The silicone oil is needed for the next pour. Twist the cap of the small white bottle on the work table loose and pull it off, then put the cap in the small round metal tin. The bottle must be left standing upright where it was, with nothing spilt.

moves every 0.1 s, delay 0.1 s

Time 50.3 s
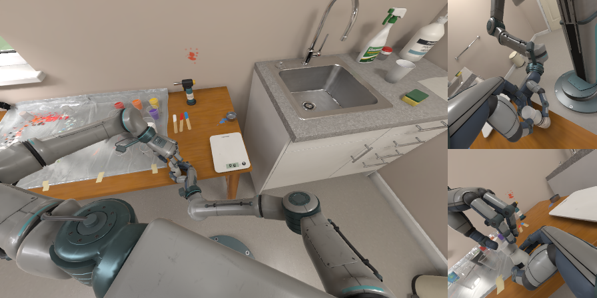C556 R444662332412524542543501590038t516523621i521576623m504575623r488575620l472577607e550615276 L443646333501600501406500534039t515478621i524424623m506424622r491469578l482468570e381570275

Ri500494500m500495500r500495500l500495500
Rt500503500i500494500r500495500l500495500
Rt500501500i500495500m500496500r500494500l500495500
Rt500499500i500494500m500501500r500499500l500493500
Ri500494500
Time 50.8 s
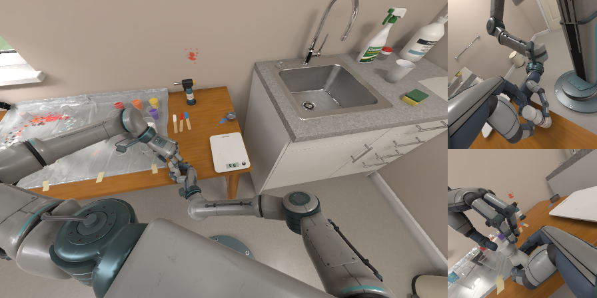C556 R444661332412524542543501590032t515522622i521568623m504570623r488569620l472569608e550615276 L443646333500600501406500534043t515482622i524423623m506423623r492469578l482468570e381570275

Rt500504499i500497500m500499500r500498499
Rt502522494i500490498m500493499r500496499
Rt504537485i499482495m500489497r500495499
Rt505543479i499476492m500488496r500494499
R500502500i499475491
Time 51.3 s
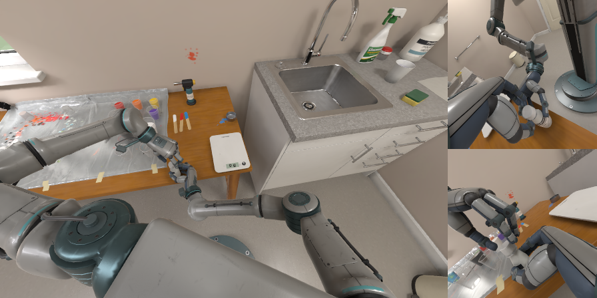C556 R444661332412524542543501590027t516525621i521566623m504569623r487568619l472565608e550615276 L443646333500600501406500534043t515482622i524423623m506423623r492469578l482468570e381570275

R500504500t504542479i499473491m501486495r501493498l500498500
R500504500r501493498
Ri495475491
Rt503543478i492477492
hold
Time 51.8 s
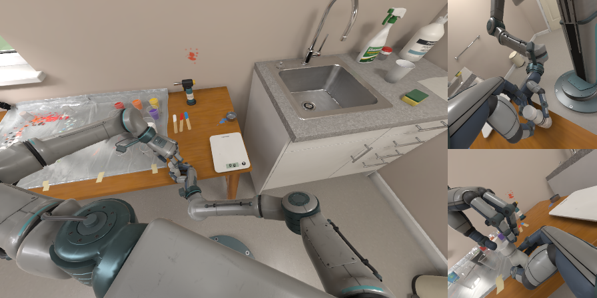C556 R444662332412524542543501590027t517525622i522565623m505568622r488567619l472563608e550615276 L443646333500600501406500534043t515482622i524423623m506423623r492469578l482468570e381570275

L500501500t500499500
L500507498t501490499i500505500m500504500r500500498l501500499
L501512497t500497500i500503500m500503500r500500499l500499500
L501509498t501487497i499507499m500506499r500501498l501500499
Lt499503500i500500501m501500500r500500501l500499501
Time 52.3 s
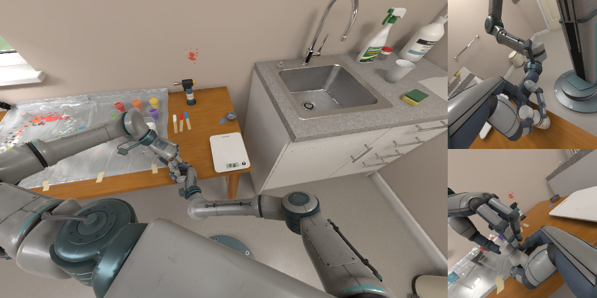C556 R444662332412524542543501590027t517525622i525564623m505568622r488567619l472563608e550615276 L444649332500600501406500535033t516475621i523427623m506427622r492469577l482468570e381570275

Li500499500
Lt499504501i501503500m500503501
Lt500502501i500510500
Ri495475491 Li500506500r500500499
Li500506500m500505500
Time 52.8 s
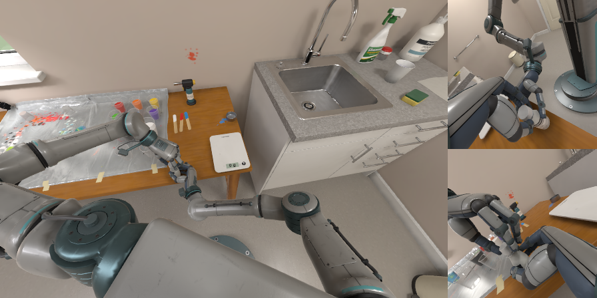C556 R444662332412524542543501590027t517525622i524565623m505568622r488567619l472563608e550615276 L444649332500600501406500535031t515479622i524434623m506430623r492469579l482467570e381570275

Li500507499m500505500
Li500507499m500505500
Li500506499m500505500
Li499500500m500505500
Lt500497500i500501500m500501500
